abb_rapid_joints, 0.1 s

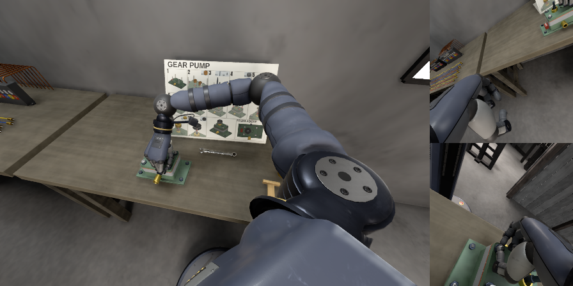R joints 87 44 -97 97 123 -70 -78, 453 -128 944, 0 0 -100, -52 85 0, 3, tips 18 33 106, 19 60 109, 6 43 74, -10 40 66, -22 39 60. L joints 88 100 -71 120 105 -68 -9, 401 399 1100, 0 0 -100, -87 50 0, 9, tips 18 -30 107, 18 -65 107, 7 -43 74, -10 -40 66, -22 -39 60. Torso joints 707. Base. Head -42 48. Camera 109 -53 1417, 50 -45 -74, -67 -74 0
T_ROB_R: MoveAbsJ [86.6,44.3,-97.3,96.6,123.3,-69.8,-78.3], vmax, fine, tool0;
T_ROB_R: g_MoveTo 3.4;
T_ROB_R: Set_thumb [17.6,33.4,106.5];
T_ROB_R: Set_index [18.6,60.5,108.6];
T_ROB_R: Set_middle [6.0,43.2,74.2];
T_ROB_R: Set_ring [-10.0,39.9,65.7];
T_ROB_R: Set_little [-21.6,38.6,59.9];
T_ROB_L: MoveAbsJ [87.8,100.0,-71.1,119.9,104.5,-67.8,-9.4], vmax, fine, tool0;
T_ROB_L: g_MoveTo 8.7;
T_ROB_L: Set_thumb [17.6,-30.1,106.6];
T_ROB_L: Set_index [17.6,-64.5,107.4];
T_ROB_L: Set_middle [6.7,-43.2,74.5];
T_ROB_L: Set_ring [-10.1,-40.0,66.1];
T_ROB_L: Set_little [-21.7,-39.2,59.9];
Set_torso [707.4];
Set_base [0.0,0.0,0.0];
Set_head [-41.9,48.0];

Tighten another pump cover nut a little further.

T_ROB_R: MoveAbsJ [86.6,44.3,-97.4,96.5,123.3,-69.8,-78.4], vmax, fine, tool0;
T_ROB_R: g_MoveTo 3.1;
T_ROB_R: Set_thumb [17.6,30.4,106.5];
T_ROB_R: Set_index [18.5,54.5,107.6];
T_ROB_R: Set_middle [5.8,43.4,73.6];
T_ROB_R: Set_ring [-10.0,39.9,65.6];
T_ROB_R: Set_little [-21.2,38.6,59.9];
T_ROB_L: MoveAbsJ [87.8,99.9,-71.1,119.9,104.5,-67.9,-9.3], vmax, fine, tool0;
T_ROB_L: g_MoveTo 9.0;
T_ROB_L: Set_thumb [17.5,-30.1,106.6];
T_ROB_L: Set_index [17.4,-64.4,107.3];
T_ROB_L: Set_middle [6.7,-43.3,74.6];
T_ROB_L: Set_ring [-10.2,-40.1,65.7];
T_ROB_L: Set_little [-21.4,-39.2,59.9];
